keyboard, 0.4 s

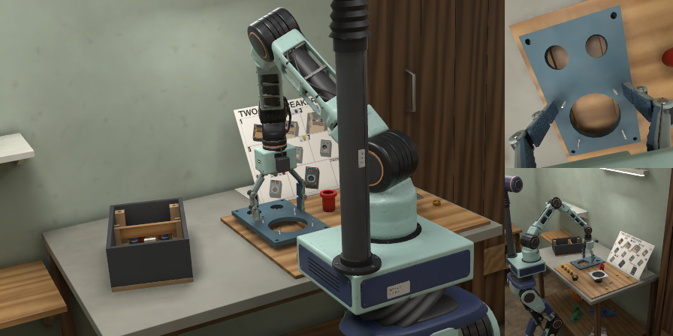R 19 744 1894, 0 100 0, 90 0 43, 121. Base. Camera 796, -2 31 95, 100 7 0

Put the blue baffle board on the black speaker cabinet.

> d1 f1 x34
